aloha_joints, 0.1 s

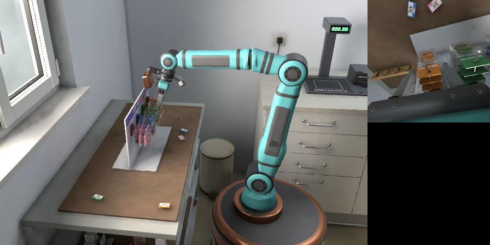R joints 3 -13 108 2 70 -8, 582 -15 1012, 26 3 -96, -9 100 0, 63. Camera 76 1535 1768, 21 -85 -48, -97 -24 -1
[0.044, -0.226, 1.880, 0.040, 1.223, -0.147, 0.58]

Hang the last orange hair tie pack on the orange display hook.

[0.044, -0.226, 1.880, 0.040, 1.223, -0.147, 0.63]
